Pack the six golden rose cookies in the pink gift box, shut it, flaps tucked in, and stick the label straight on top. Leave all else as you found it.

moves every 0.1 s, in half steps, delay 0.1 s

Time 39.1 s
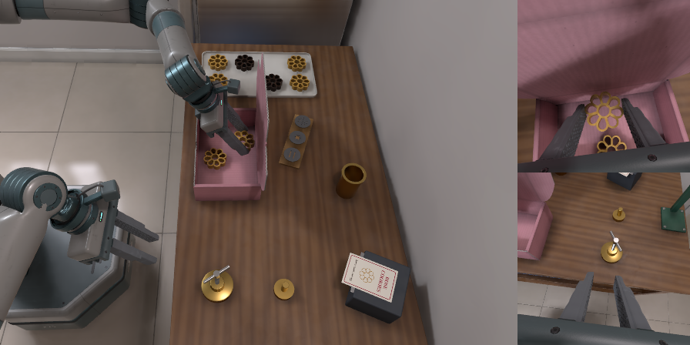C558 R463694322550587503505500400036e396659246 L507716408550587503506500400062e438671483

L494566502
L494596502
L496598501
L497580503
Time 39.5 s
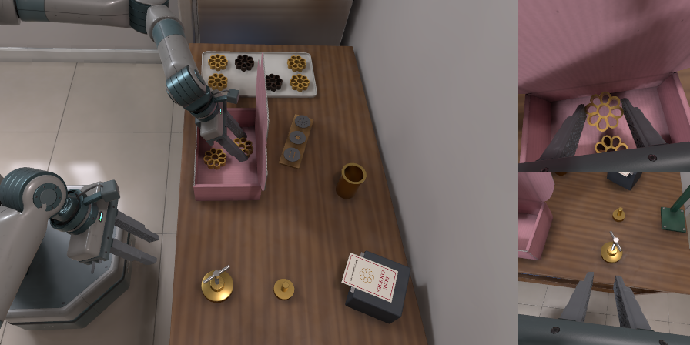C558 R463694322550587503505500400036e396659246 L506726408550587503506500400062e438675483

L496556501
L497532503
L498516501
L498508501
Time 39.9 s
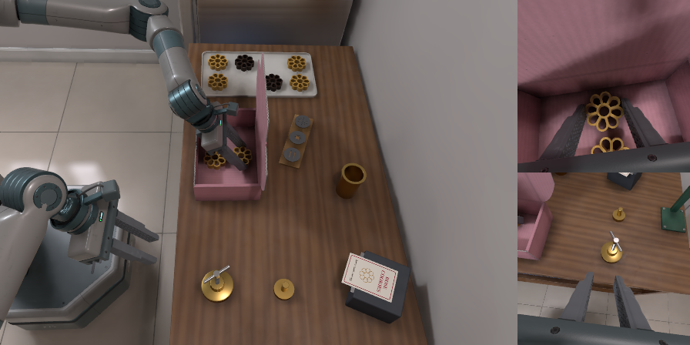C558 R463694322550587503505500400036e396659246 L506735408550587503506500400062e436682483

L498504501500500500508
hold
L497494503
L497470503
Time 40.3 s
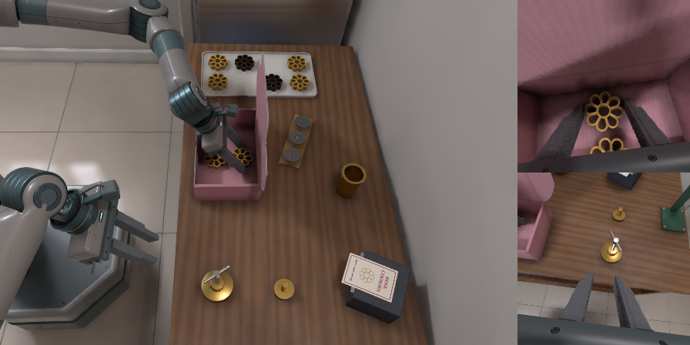C558 R463694322550587503505500400036e396659246 L506736408550587503506500400070e436682483

L497438503
L499400502
L496376507
L490382538
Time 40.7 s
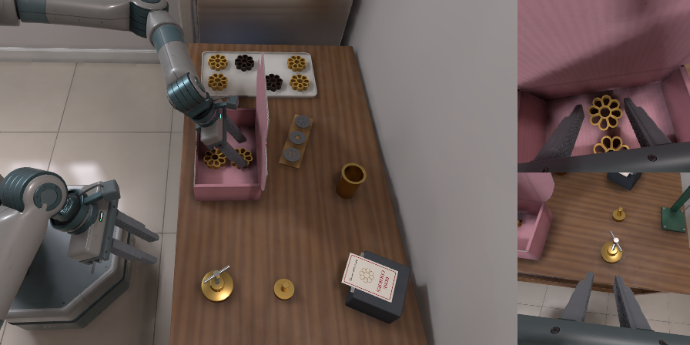C558 R463694322550587503505500400036e396659246 L506727408550587503506500400070e437679483

L479404574
L471436612
L468462636e459480620
L471480647
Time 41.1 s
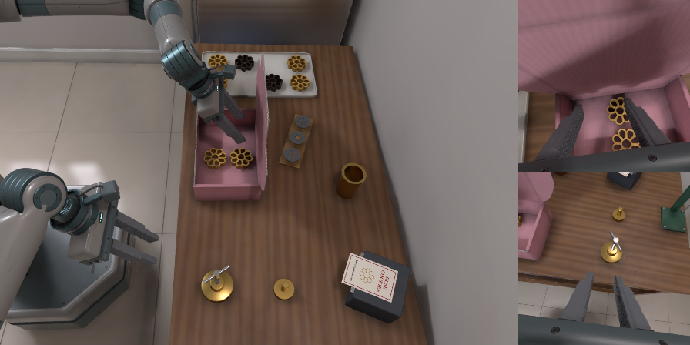C558 R463694322550587503505500400036e396659246 L504714416550587503506500400070e436671491

L477490652500500500503
L481494653
L485496654500498500504
L488498655
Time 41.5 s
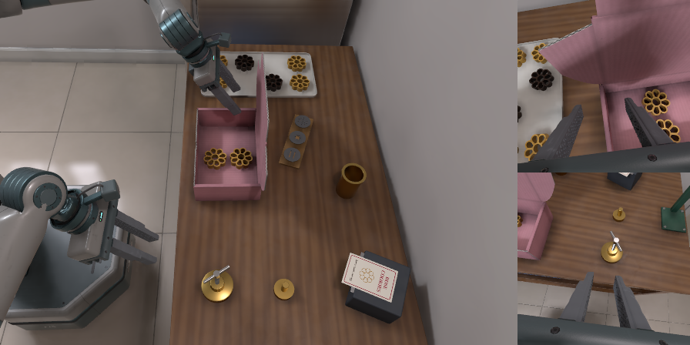C558 R463694322550587503505500400036e396659246 L500711439550586502505500400073e428669511

L489500653
L492500654
L497498652e421490589
L511500651
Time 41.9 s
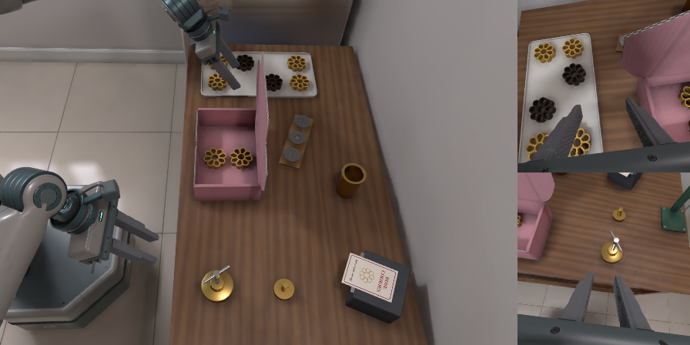C558 R463694322550587503505500400036e396659246 L499711465550586503506500400075e416669527

L533500645500500500503
L563504628
L593506607
L616514586
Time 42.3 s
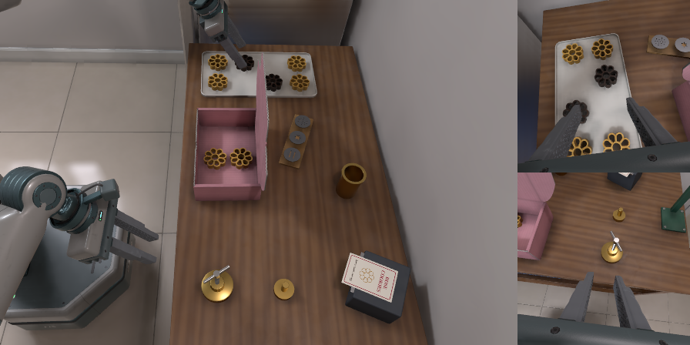C558 R463693322550586502505500400036e396659246 L505712487550587502506499400078e406668538

L630520569
L635530557
L635536549
L631540544
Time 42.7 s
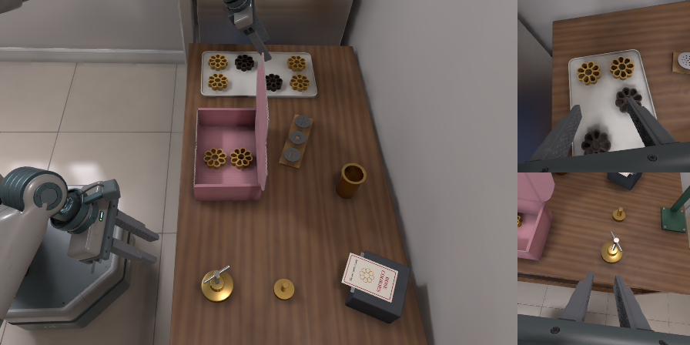C558 R463694322550587502505500400036e396659246 L524715498549587502506499400078e412668532

L625540539
L612536535
L595530527
L566520519
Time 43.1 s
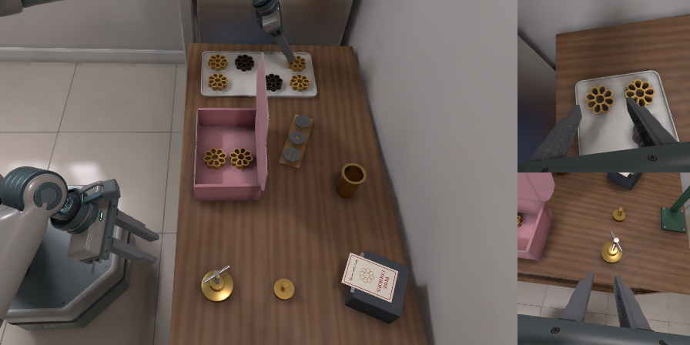C558 R463694322550587502505500400036e396659246 L542721504549587502506499400078e424669516

L538510510
hold
hold
hold
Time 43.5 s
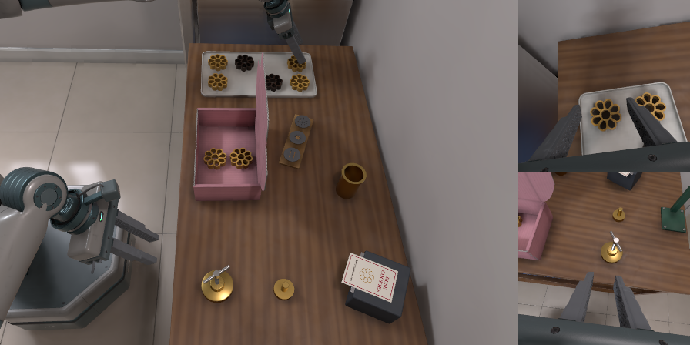C558 R463694322550587502505500400036e396659246 L550724506550587502506499400078e431667505

hold
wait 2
L495498497
L493498498
L493498498
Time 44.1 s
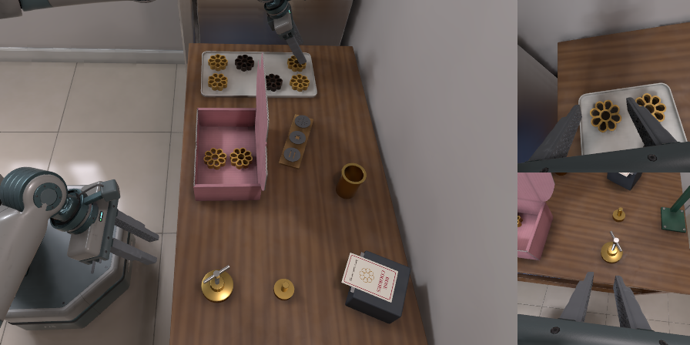C558 R463694322550587502505500400036e396659246 L551724506550587503506500400078e431667504

hold
hold
hold
L494522500500500500497
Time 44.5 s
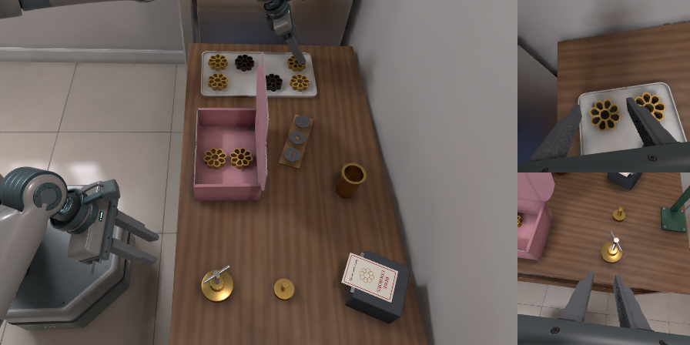C558 R463694322550587502505500400036e396659246 L550724506550587503506500400078e431668505

L492546502500500500496
L492564502
L494560502
L496546501
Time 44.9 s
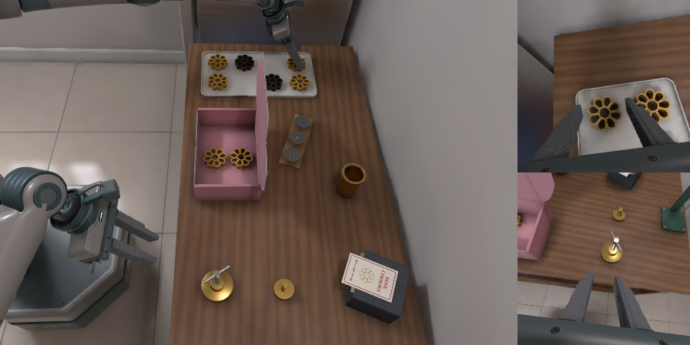C558 R463694322550587502505500400036e396659246 L550730506550587503506500400074e431670505

L496528501
L496514501
hold
hold
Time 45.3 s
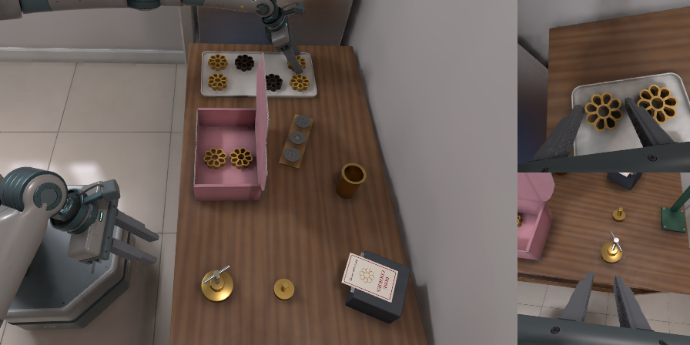C558 R463694322550587502505500400036e396659246 L550735506550587503506500400074e431673504

L496500499500500500497
L496498499500500500496
L496498499500500500497
hold
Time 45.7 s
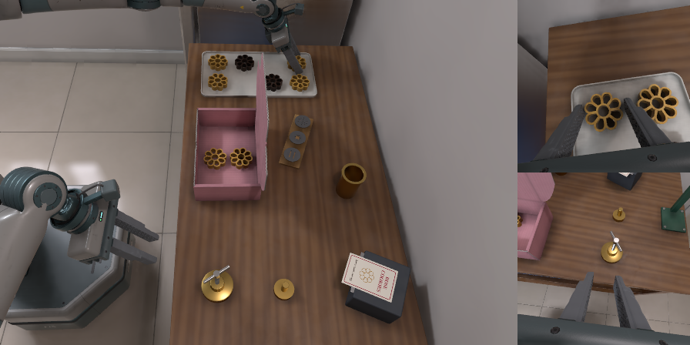C558 R463694322550587502505500400036e396659246 L550736506550587503506500400070e431673504

L496498501500500500497
hold
L496496501500500500497
hold
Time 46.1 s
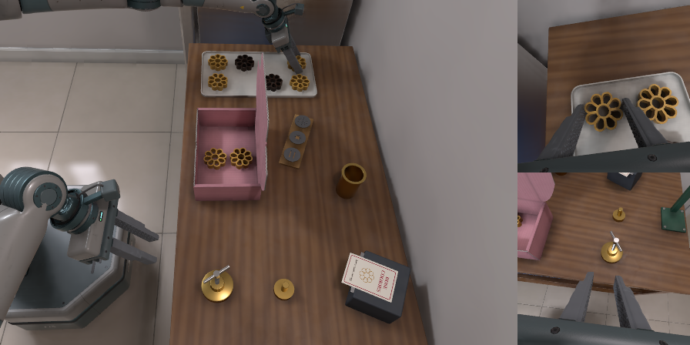C558 R463694322550587502505500400036e396659246 L550736506550587503506500400062e431673504

L496496501500500500497
hold
L496494501499500498497
L496470499
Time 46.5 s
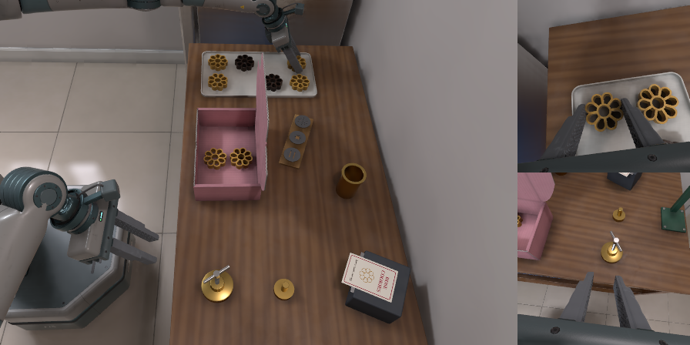C558 R463694322550587502505500400036e396659246 L550736506550587503506500400060e431673503

L493440498
L473410491
L448398484
L416408476
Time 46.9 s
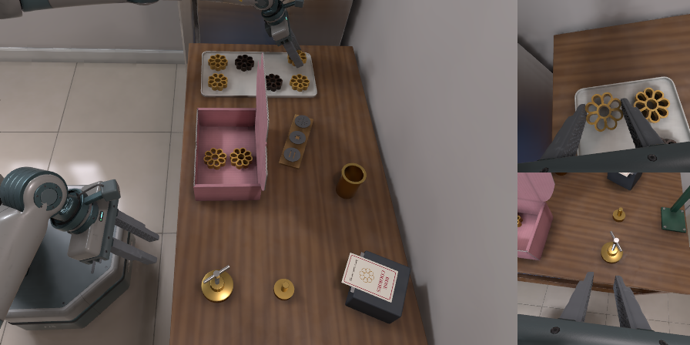C558 R463694322550587503505500400036e396659246 L549727505550586503506500400060e430671507

L391430468
L373448461
L361458456
L355466452499498502500
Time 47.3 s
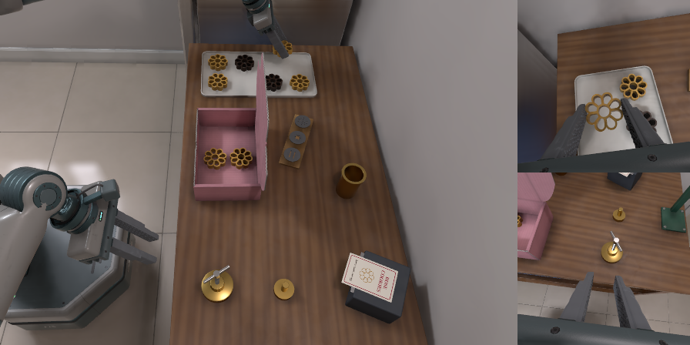C558 R463694322550587503505500400036e396659246 L533716501551586503506500400060e420668523

L352472446499492502500
L357478436499484502500
L364484424499478502500e474494526
L388490405499472502500
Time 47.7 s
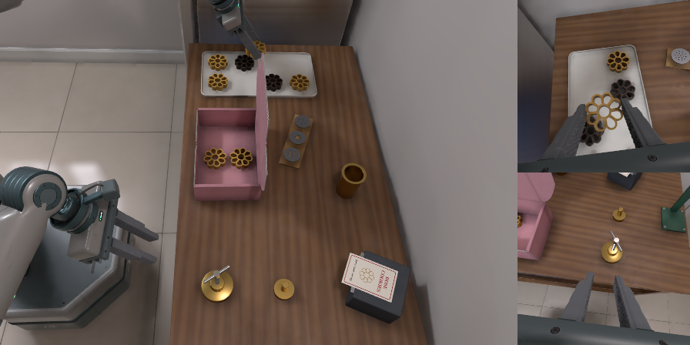C558 R463694322550587503505500400036e396659246 L512712492551586505511500401060e409668535

L417494384501466502500
L450498367501462502500
L478500355501460502500
L495500350501460502500
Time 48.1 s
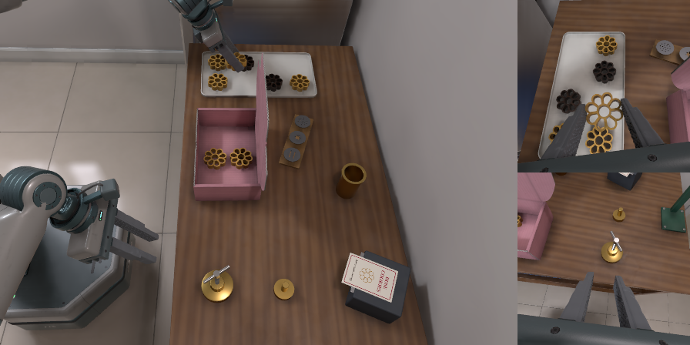C558 R463694322550587502505500400036e396659246 L499711475549586514528500404060e412668532

L503500348500462500500
L504500347500462500500e595480351
L505502349500462500500e586450349
L506500351500462500500e578426343
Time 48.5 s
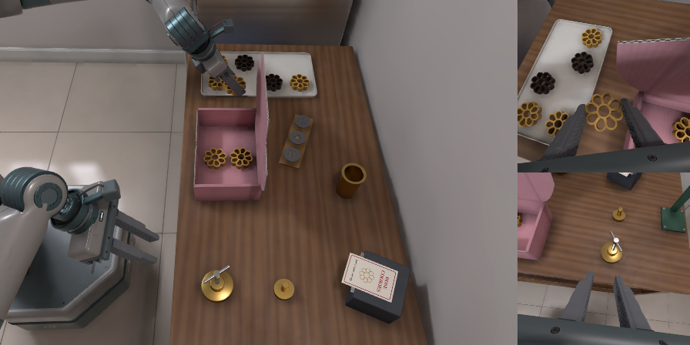C558 R463694322550587502505500400036e396659246 L500712452544587524547500412060e427669512

L506502353500462500500e568412337
L516512379499468498500e549434357
L529526419499478498500
L528528459
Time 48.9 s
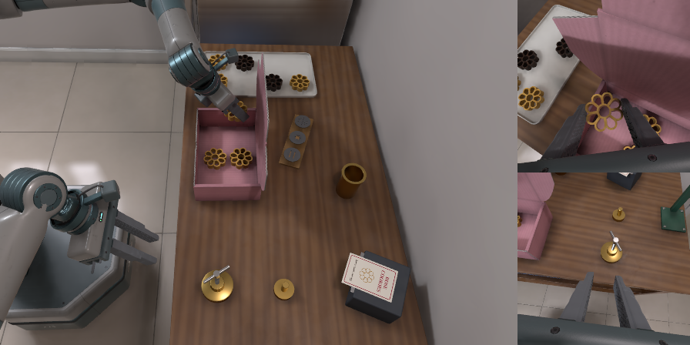C558 R463694322550587502505500400036e396659246 L501713432539587531562501422060e438657487

L521520486
hold
hold
hold
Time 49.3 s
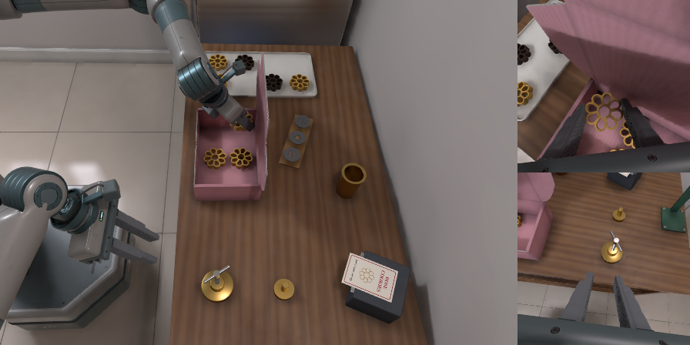C558 R463694322550587502505500400036e397659246 L505716426538587533566500425060e440656480

hold
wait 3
L499498504
hold
hold
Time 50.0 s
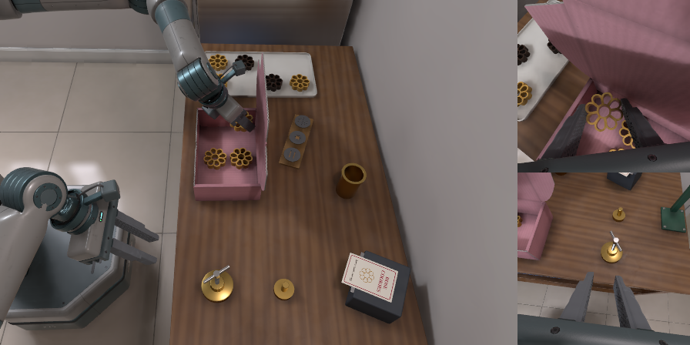C558 R463694322550587503505500400036e396659246 L505716426538587533566500425060e440656480

hold
L497532503500498500500
L495566504
L495596504
L497600503
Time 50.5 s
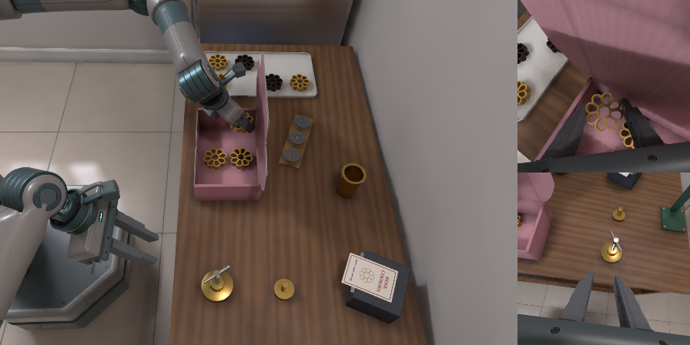C558 R463694322550587503505500400036e396659246 L505718426538586533566500425060e440659480

L499580502
L496556501
L498532501
L496516501
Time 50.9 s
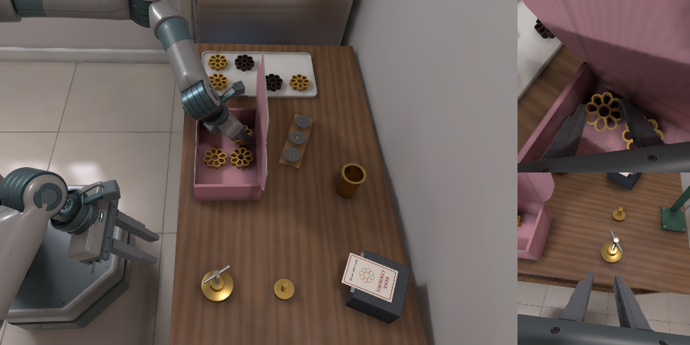C558 R463694322550587503505500400036e396659246 L505734427537587533566500425060e440667479

hold
L498504501500500500508
hold
L498500501
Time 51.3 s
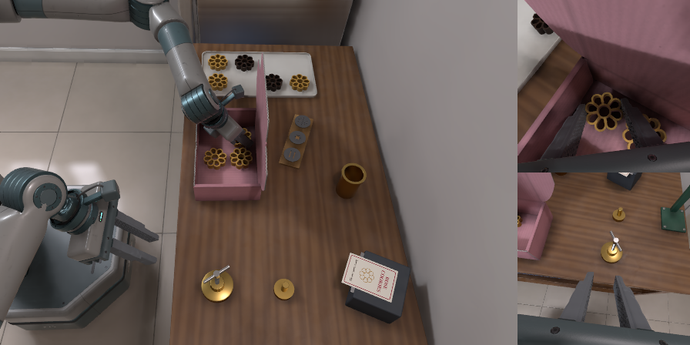C558 R463694322550587503505500400036e396659246 L505736427537586533566500425060e440668479

hold
L497494503
L498470501
L498440499
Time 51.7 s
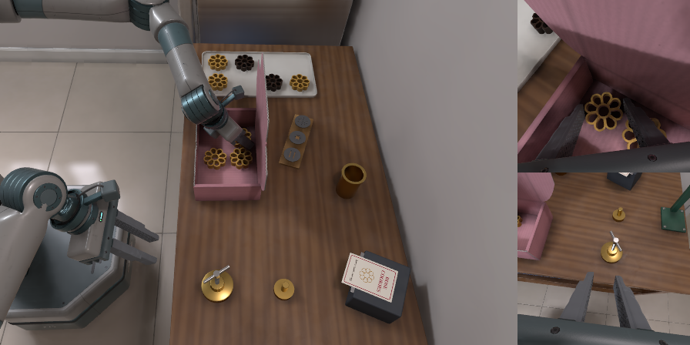C558 R463694322550587503505500400036e396659246 L505736427537586534566500425068e440668479

L499402496
L496378495500502500500
L495376504499510502500
L487390514500518506503
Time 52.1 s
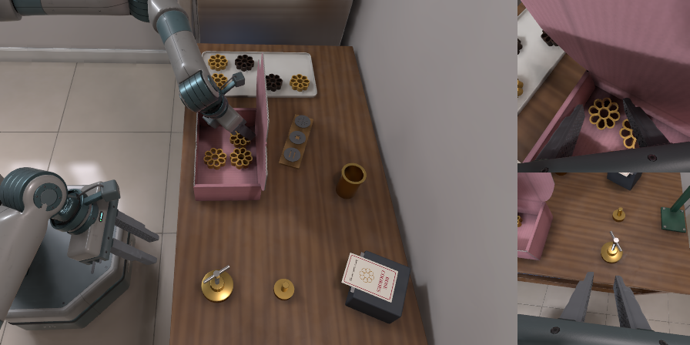C558 R463694322550587503505500400036e396659246 L505722426538586533566500425068e440662479

L482424530498530509500
L477458542499540513500
L473484551499546513500
L472496554500548515500e471490587
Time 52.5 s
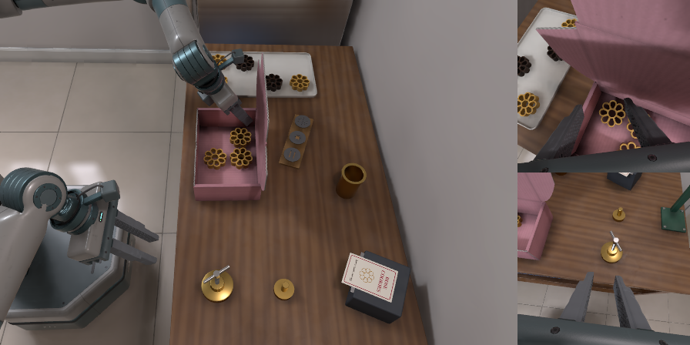C558 R463694322550587503505500400036e396659246 L503711430538588527553503415071e439654486

L470500554500548515500
L470500554500548515503
L470502554500550515500
L470502554500550515500
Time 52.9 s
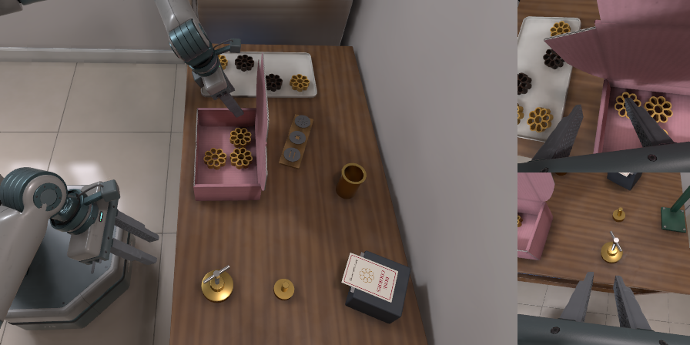C558 R463694322550587503505500400036e396659246 L499711438537591517529506405074e434652500

L470502554500550515500
L467502553500548515500
L467500553500548515500
L467500553500548515503
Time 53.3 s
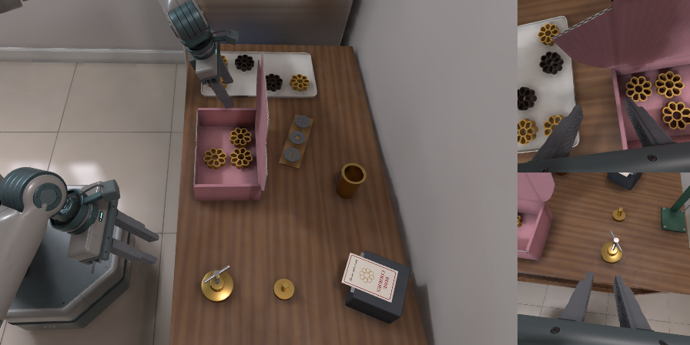C558 R463694322550587503505500400036e396659246 L494711446534594508503507400074e428652512

L468502557498550515500
L467504561498550515504
L468508569500550515500
L467510582500548515500
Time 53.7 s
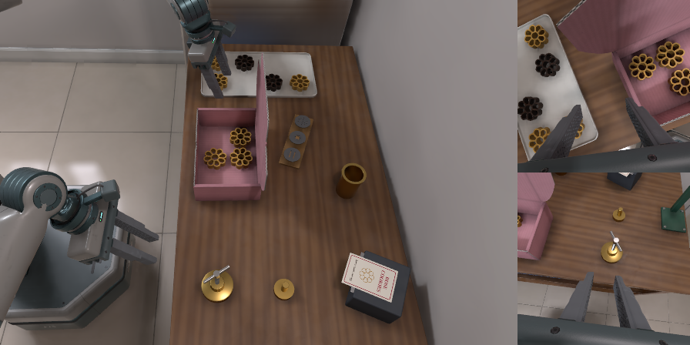C558 R463694322550587503505500400036e396659246 L490712455527596499476506403078e421653522

L472520599500546515500
L476528619499542513500
L479536633499536513500e439512563
L482540640501532510500
